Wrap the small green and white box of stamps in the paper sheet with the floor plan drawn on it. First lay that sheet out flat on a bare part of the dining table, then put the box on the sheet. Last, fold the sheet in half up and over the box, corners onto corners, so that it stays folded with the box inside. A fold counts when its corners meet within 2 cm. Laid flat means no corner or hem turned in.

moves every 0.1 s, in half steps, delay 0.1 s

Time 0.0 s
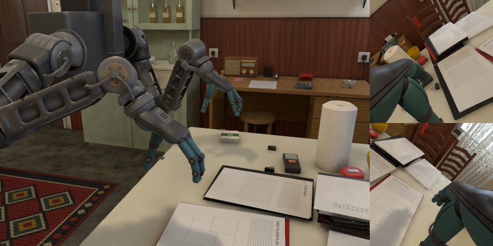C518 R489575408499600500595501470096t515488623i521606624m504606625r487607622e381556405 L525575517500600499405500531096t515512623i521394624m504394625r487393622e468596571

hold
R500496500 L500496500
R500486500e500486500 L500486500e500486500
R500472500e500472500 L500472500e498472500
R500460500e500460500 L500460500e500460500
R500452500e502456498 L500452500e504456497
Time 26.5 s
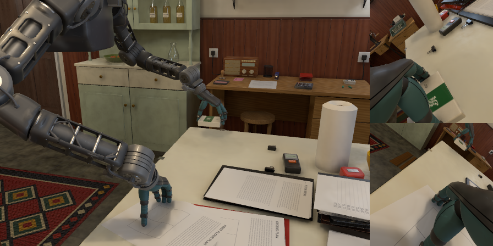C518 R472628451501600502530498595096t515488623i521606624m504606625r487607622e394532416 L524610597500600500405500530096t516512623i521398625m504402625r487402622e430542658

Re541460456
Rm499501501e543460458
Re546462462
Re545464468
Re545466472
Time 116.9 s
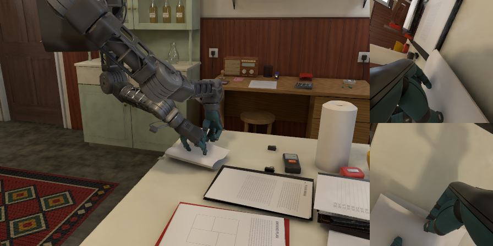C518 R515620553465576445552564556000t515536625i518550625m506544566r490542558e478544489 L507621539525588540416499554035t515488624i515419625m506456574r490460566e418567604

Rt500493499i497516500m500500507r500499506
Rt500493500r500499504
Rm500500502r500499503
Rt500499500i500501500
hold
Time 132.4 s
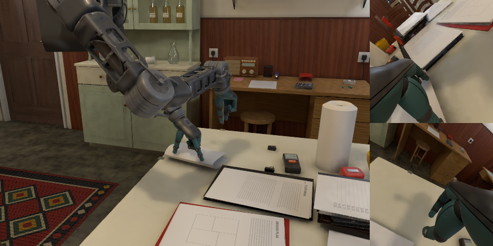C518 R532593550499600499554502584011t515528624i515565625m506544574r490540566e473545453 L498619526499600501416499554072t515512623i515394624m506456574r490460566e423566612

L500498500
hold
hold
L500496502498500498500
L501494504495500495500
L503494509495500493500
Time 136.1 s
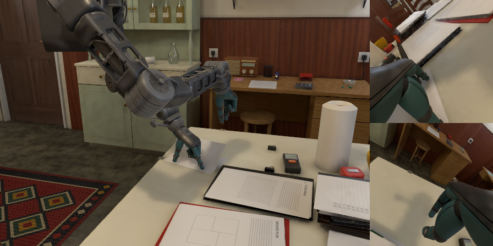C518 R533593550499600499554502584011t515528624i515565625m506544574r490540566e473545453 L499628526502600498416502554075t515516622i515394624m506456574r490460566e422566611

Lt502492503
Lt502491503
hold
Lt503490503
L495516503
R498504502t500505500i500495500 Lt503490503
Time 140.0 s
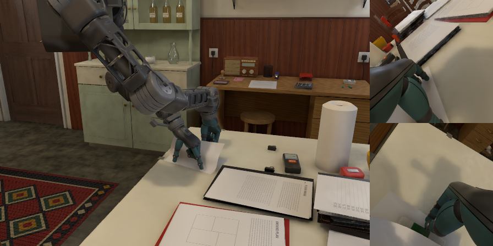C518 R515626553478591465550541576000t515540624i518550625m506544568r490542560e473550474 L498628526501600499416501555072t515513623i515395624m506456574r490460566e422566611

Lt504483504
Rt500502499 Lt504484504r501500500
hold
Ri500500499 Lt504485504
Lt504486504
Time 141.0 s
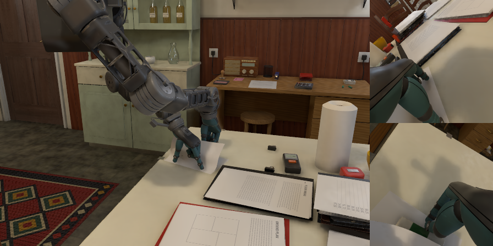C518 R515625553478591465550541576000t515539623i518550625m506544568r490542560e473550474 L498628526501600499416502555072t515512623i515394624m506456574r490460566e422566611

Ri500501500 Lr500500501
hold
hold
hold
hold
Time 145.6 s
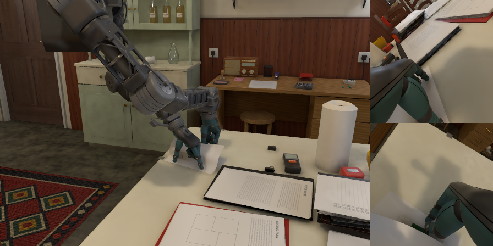C518 R515626553478591465549541576000t515538623i518549625m506544568r490542560e473550474 L498628526501600499416501555072t515512623i515395623m506456574r490460566e422566611

R500500500t500500499i501504501r500499501
R503500505t500493500i500512502m500500502r500499503 Lt503484504
R510498514t500485500i499522502m500500505r500499505
R515494520t500484501i497526502m500500506
R519486521502500498500t500490501i497516499m500500504r500500503 Lt503485503
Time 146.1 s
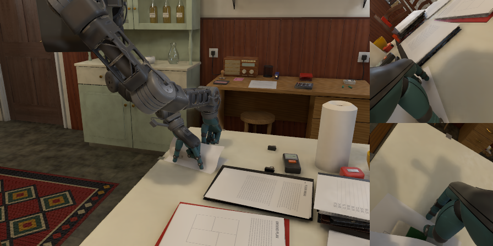C518 R517625556478591465550542576015t515525623i518568628m506543573r490540565e474549478 L498628526501600499416501554072t515512623i515395623m506456574r490460566e422566611

R521470521509500495500i498504498
R526456516516500490500t500500501 Lr501499500
R529448510518500489500t500501500i499498499
R535440495520500487500t500502500i499499500e510490457 Lt503486503
R546430477522500485500i500499500 Lt503488503
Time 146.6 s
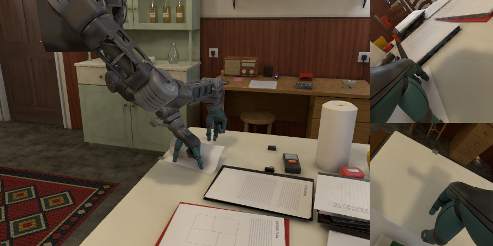C518 R524613560485596478552527581020t515522624i515572626m506543575r490541566e476547473 L498628526501600499416501554072t515512623i515395623m506456574r491459566e422566611

R553424459525500483500i500499500 Lr500501500
R553424455527500484500
R544434460522500485500t500501500 Lr499501500
R535448469518500489500 Lt503488503
R521468481511500494500
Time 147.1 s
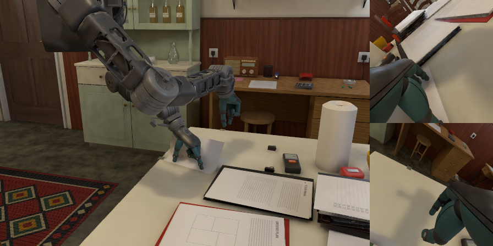C518 R538595551499600498554502584019t515524624i515571626m506543574r490541566e476544457 L498628526501600499416501554073t515513622i515395623m506456574r490460566e422566611

R509486491 Lt503488503
hold
R500502500500500500500 Lt503489503
hold
R498502500 Li500501500
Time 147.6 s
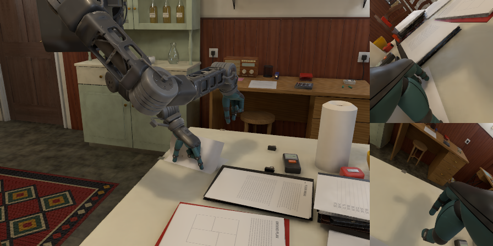C518 R539593550500600501555499584018t515524624i515571626m506543575r490541566e476544455 L498628526501600499416502554073t515514622i515395623m506456574r490460566e422566611

Li500502500
Lt503489503i500503501
R496502499 Lt503489503i500504501
Li500505502
R498502500 Lt502490503i500506502
Li500507502
Li500508502
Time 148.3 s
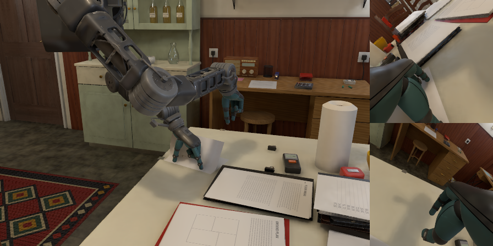C518 R539594550500600500555499584018t515524624i515571626m506543575r490541566e476544455 L499628526502600498416503554072t515515622i515399625m506456574r490460566e422566611

hold
Lt503490503i501507502
hold
Li501507502
hold
L493514505
L493510505t502490502i500506501
L493506503t502491502i500505501
L495504503500498500500
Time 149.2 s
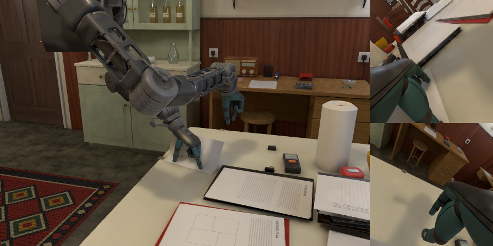C518 R539594550500600500555499584018t515524624i515571626m506543575r490541566e476544455 L498628526502600498416503554069t516513622i516402626m506456574r490460566e421566612

L498500502t501495501i500502500
L500496500500500500500
L500494500t500499500i500500499
L502490500t499503500i500492499
L500490498t499505500i500490498
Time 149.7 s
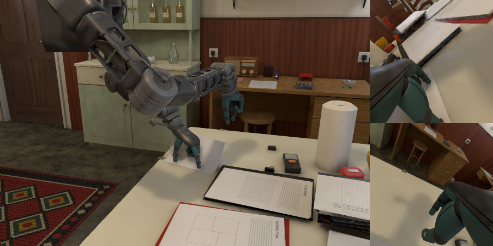C518 R539594550500600500555499584018t515524624i515571626m506543575r490541566e476544455 L498626527502600499416502554062t517507624i516404626m506456574r490460566e421566612

L500492500502500500500
L500492500
L500490500
L500492498500500502500
L500496500
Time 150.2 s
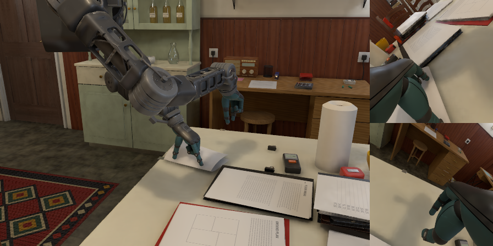C518 R539594550500600500555499584018t515524624i515571626m506543575r490541566e476544455 L498624527502600499416502554071t516512623i516395624m506456574r490460566e421566612

hold
L500498500
hold
L500500500
hold
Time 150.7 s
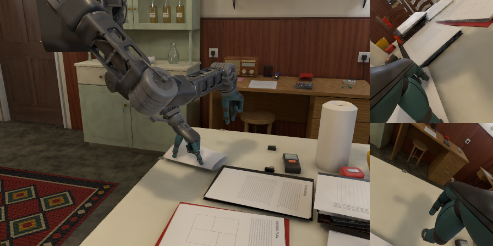C518 R539594550500600500555499584018t515524624i515571626m506543575r490541566e476544455 L498623526501600499416501554071t516512623i516395624m506456574r490460566e421566612

hold
hold
hold
hold
L500498500
L500496500
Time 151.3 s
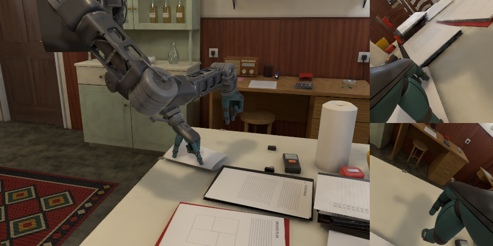C518 R539594550500600500555499584018t515524624i515571626m506543575r490541566e476544455 L498623527501600499416501554071t516512623i516395624m506456574r490460566e421566612

L500494500502500500500
L500492500
L500490498
L500492500500498502500
L500492500
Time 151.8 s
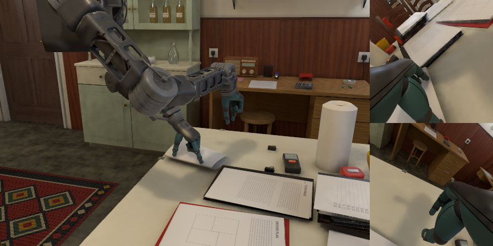C518 R539594550500600500555499584018t515524624i515571626m506543574r490541566e476544455 L498621527501600500416500554071t516512623i516395624m506456574r490460566e421566612

L500492500
L500492500502502500500
L500492500
L500490500
L500490498500498502500
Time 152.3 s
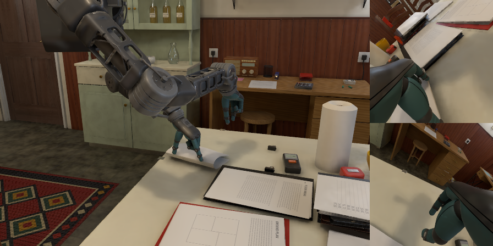C518 R539594550500600500555499584018t515524624i515571626m506543575r490541566e476544455 L498619527500600501416499554071t516512623i516395624m506456574r490460566e422566612

L500492500
L502492500
L500492500
L500492500502500500500
L500490498
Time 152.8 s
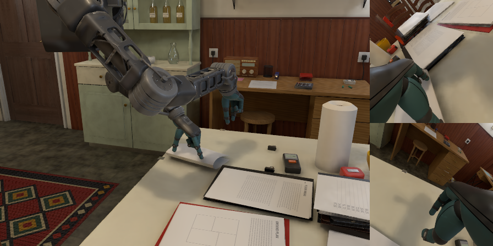C518 R539594550500600500555499584018t515524624i515571626m506543574r490541566e476544455 L498617527499600501415498553071t516512623i516395624m506456574r490460566e422566611

L500490498
L500492500500500502500
hold
L502498500
hold
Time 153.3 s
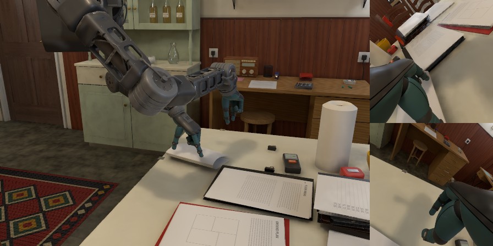C518 R539594550500600500555499584018t515524624i515571626m506543574r490541566e476544455 L498615526498600501416497553071t516512623i516395624m506456574r490460566e422566611

hold
hold
R499492482500502500500 L498484502
R496482461500504500500 L495466505
R494470434500508500500 L487456522
R490464420500510500500 L479456543
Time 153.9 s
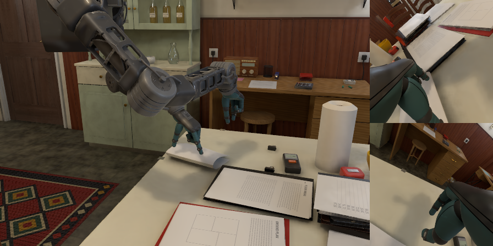C518 R538591545501600500556499583018t515524624i515571626m506543575r490541566e473543448 L497610527498600501415498553071t516512623i516395624m506456574r490460566e421566613

R481466414500512500500 L474462563500498498500
R466472416500514502500 L471470571
R454480418500520502500 L471476572498498498500
R443490425500524500500 L475476575498496498500
R434496429500524500500 L479478576
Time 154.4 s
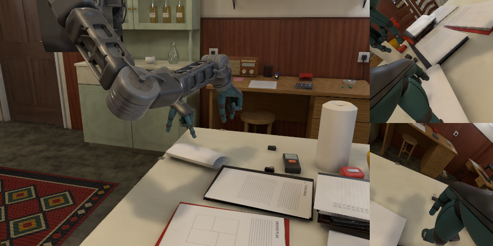C518 R530583522501600500568499573018t515524624i515571626m506543574r490541566e461539428 L490601545500600500415500552071t516512623i516395624m506456574r490460566e412561630

R431496431500524500500 L484480579
R434496429500524500500e433464433 L492484580e486454577
R431496431502524502500 L498486581e490450577
R431496431500524502500 L500488581e493446576
R433498433500522500500 L502488579
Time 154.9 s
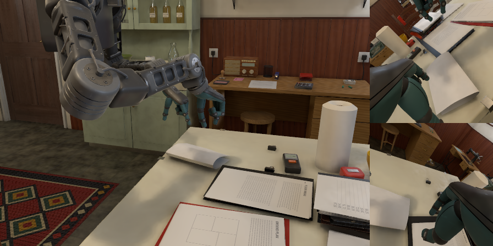C518 R512582503500600501583499556018t515524624i515571626m506543575r490541566e442529410 L487597566500600500414500551071t516512623i516395624m506456574r490460566e408548650

R447498446500518500500 L502490565
R462498460500514502500 L501492545
R481498479 L502496525
hold
R500500500
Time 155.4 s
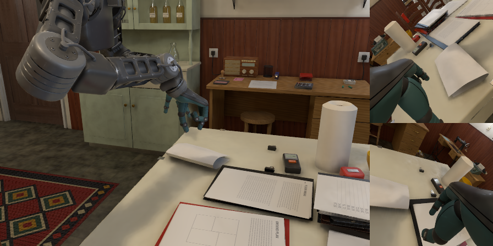C518 R501581493500600501589499545018t515524624i515571626m506543575r490541566e434519403 L487595579500600500414500551071t516512623i516395624m506456574r490460566e407540660

hold
hold
hold
R502500500
hold
hold
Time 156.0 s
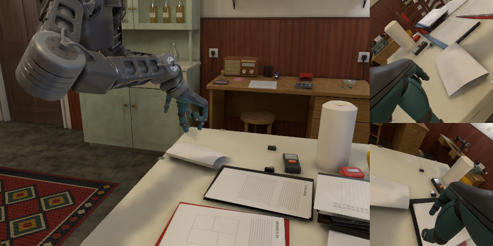C518 R501581493500600501589500546018t515524624i515571626m506543575r490541566e434520403 L487595579500600501414500551071t516512623i516395624m506456574r490460566e407540660

hold
L497504493495500493500
L494510485490502486500
L487516476485506480500
L486518470482508475500
L485520465480508473500
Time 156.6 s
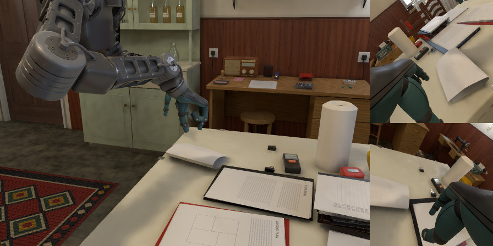C518 R502581493500600501589500546018t515524624i515571626m506543575r490541566e434520403 L487597575511599492416514553071t516512623i516395624m506456574r490460566e400539658

L485520465480508473500
L485522465480510473500
L485522465478510470500
L485522465478508470500
L485522465478508472500
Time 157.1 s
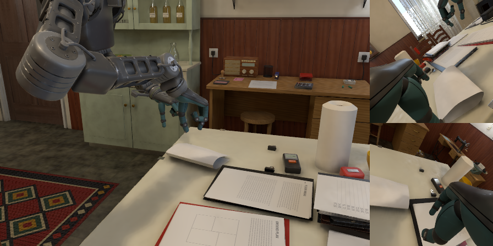C518 R502581493500600501589500546018t515524624i515571626m506543574r490541566e434520403 L484602565535590473428545553071t516512623i516395624m506456574r490460566e387541649

L489522468478508472500
R502500500 L492524471480508473500
L499530469482506475500
L505534468485506482500
L508536471486506484500
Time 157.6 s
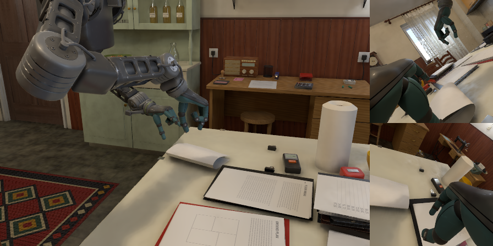C518 R501582493500600500589500546018t515524624i515571626m506543575r490541566e434520403 L483609556553572455445569547071t516512623i516395624m506456574r490460566e383548636

L512534475488504486500
L509530481490502488500
L508522485491502493500
L505512493
hold
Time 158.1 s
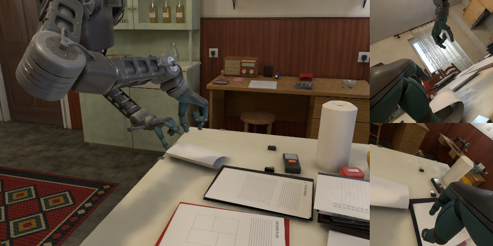C518 R502581492500600500589500546018t515524624i515571626m506543575r490541566e434520403 L485616550558562447455579542071t516512623i516395624m506456574r490460566e388555629

hold
hold
Rt504502501i500504500m500500501
Rt527514498i500521500m499501514r500499506
Rt547534486i502545492m497530546r499506531
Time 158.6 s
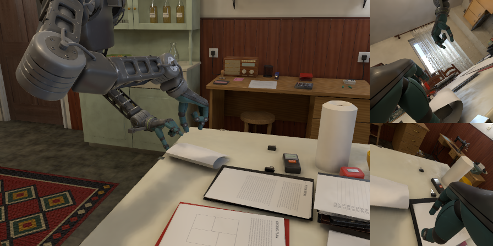C518 R502582493500600501589500546018t523527625i515578626m506543578r490540568e434520403 L485616550558562447454579542071t516512623i516395624m506456574r490460566e388555629

Rt546552469i508560478m496583543r495546553
Rt521559457i509547475m499601513r494598528
Rt493549462i509527480m501574484r494590502
Rt486529477m502529483
Rt495510491i501499500m501505495
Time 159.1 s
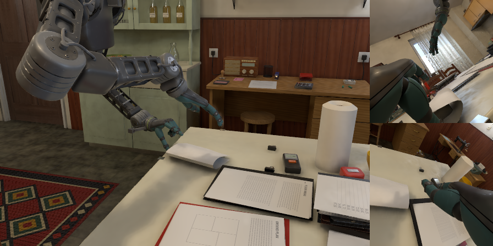C518 R502582493500600501589500546029t560600576i526641600m504647609r483636606e434520403 L485616550558562447454579542071t516512623i516395624m506456574r490460566e388555629

Rt498495504i494478518m499478513r500494504
Rt494479513i491447527m499431514r502457516
Rt483465513i492422519m501405480r505415497
Rt471456503i498433505m503426454r506417460
Rt472464495i501463496m502468456r505451451
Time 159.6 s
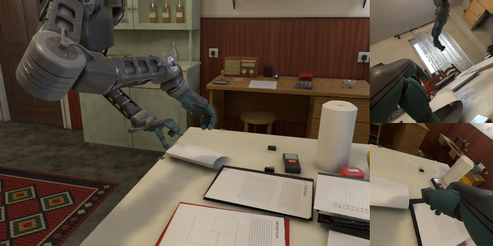C518 R502582493500600501589500546000t542570588i516559627m505550596r488553602e434520403 L485616550558562447454579542071t516512623i516395624m506456574r490460566e388555629

Rt480476494i501490498r502487469
Rt491489497i499501500m500499494
Rt493493497i499504500m500500497r500500494
R506502511t494494496r500500495 L502500498
R516504529497496504500t496497497i499503500 L505500497
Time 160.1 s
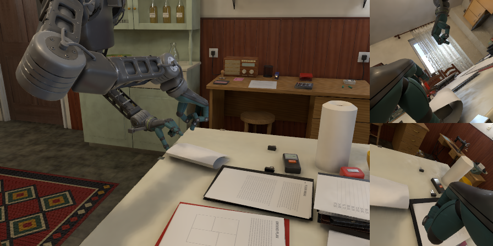C518 R502582493500600501589500546000t524546583i518545622m506544574r490540567e435521404 L485616549558562447454579542071t516512623i516395624m506456574r490460566e388555629

R530506555493492509500t497497498i499502501 L509500495
R543508579490488513500t497498498i499502501 L515500494
R549510594490486515500i499502501 L519500493
R550510597490484515500t499500499i500500501 L519500493
R548510596490484515500 L516502490
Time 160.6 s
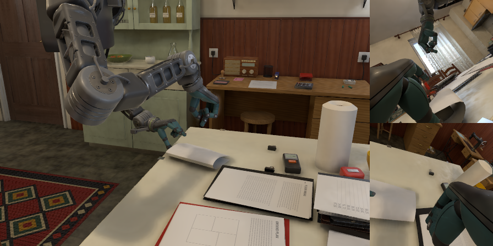C518 R512584513489599492583514555000t521544581i517549624m506544574r490540566e453541425 L489616548558562447454579542071t516512623i516395624m506456574r490460566e391556628

R548510596490486515500i500497500 L516502490
R548514598490486515500i500499500 L515500492
R546520598490484515500 L511500494
R538530595487486516500i500502501 L507500497
R527544591481488519500
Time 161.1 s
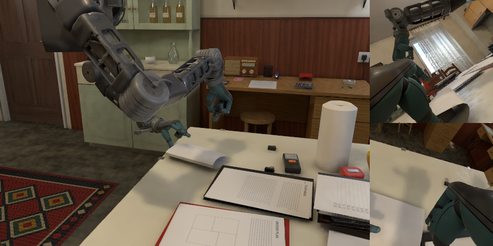C518 R524589539476595479571531563000t521544580i517547624m506544574r490540566e474545455 L492616546558562447454579542071t516512623i516395624m506456574r490460566e393558626

R515560587479488521500
R510570582479488521500
R503574571479490521500e526472625
R499570561479490519500e523460615
R499566548483492516500e519454604
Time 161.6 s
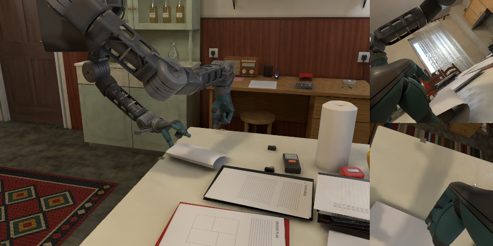C518 R525606559462582458555557561000t521544580i518547624m506544574r490540566e483539489 L492616546558562447454579542071t516512623i516395624m506456574r490460566e393558626

R496560530491496507500e507468572
R494554513e498486538
R490552502e497498522
R490550500e495500518 L500500498
R490540500500500500500e494500515
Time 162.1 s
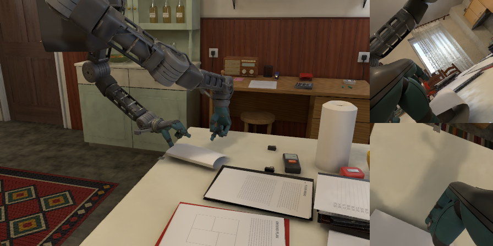C518 R523620563460579453552561560000t521544580i518547624m506544574r490540566e483534502 L492616546558562447454579542071t516512623i516395624m506456574r490460566e394558626

R492530499e494500511
R496516499
hold
hold
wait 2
L500502500
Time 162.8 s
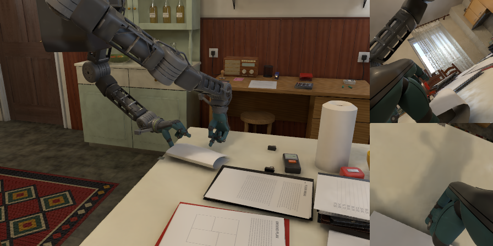C518 R522624563460579453552562559000t521544580i518547624m506544574r490540566e482534504 L492616546558562447454579542071t516512623i516395624m506456574r490460566e394558626

L500504500
L500504500
L500500500
Lt499501500
hold
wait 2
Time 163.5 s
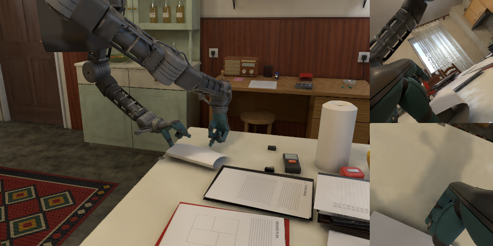C518 R522624563460579453552562559000t521544580i518547624m506544574r490540566e482534504 L492616546558562447454579542071t515512623i516395624m506456574r490460566e394558626

Lt500501500
hold
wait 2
R500504498503498496500
R499510496507496493500 L500502500
R495516491511494492500
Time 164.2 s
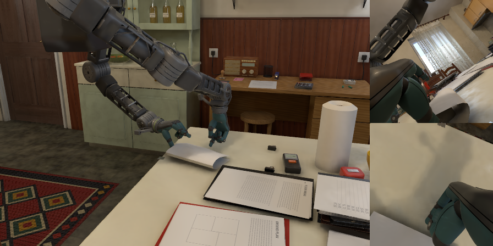C518 R522625563463581455552559562000t521544580i518547624m506544574r490540566e482535501 L492616546558562447454579542071t515512623i516395624m506456574r490460566e394558626

R495518491514492490500
R496514489511494492500 L500504500t501501500
R493508491
R497504493 Lt501502499
R499502496
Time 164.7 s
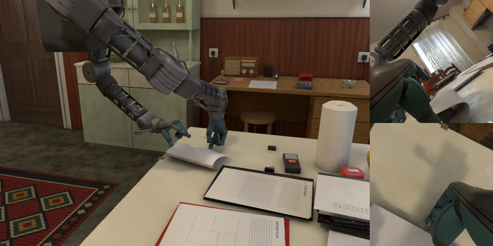C518 R521629561469586459553551568000t521544580i518547624m506544574r490540566e482539492 L492617546558562447454578542070t515511623i516395624m506456574r490460566e394558626

hold
Lt500504499
hold
hold
Lt500504499
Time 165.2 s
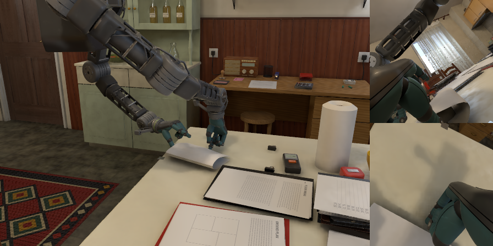C518 R521629560469586459553551568000t521544580i518547624m506544574r490540566e482539491 L492616546558562447454578542071t515511623i516395624m506456574r490460566e394558626

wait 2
R498500500 Lt500504499
hold
R497500495
R495500491 Lt501505498
R494502489
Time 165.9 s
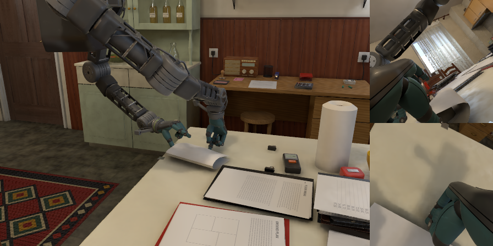C518 R520629560469586459553551568000t521544580i518547624m506544574r490540566e482539490 L493616546558562447454578542071t515511623i516395624m506456574r490460566e394558626

R493500491
R493500491 L498502500
R491500491 Lt500505498
R491502491
R493500491
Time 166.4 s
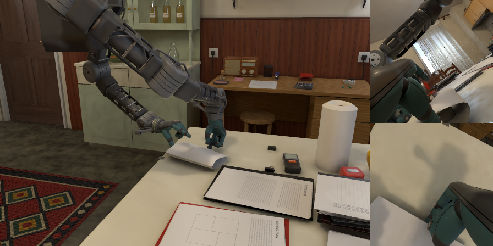C518 R518629557469586459553551568000t521544580i518547624m506544574r490540566e482540486 L493616546558562447454579542072t515512623i516395624m506456574r490460566e394558626

R493500491
R493500491
R493502491
R494502489
R493500491
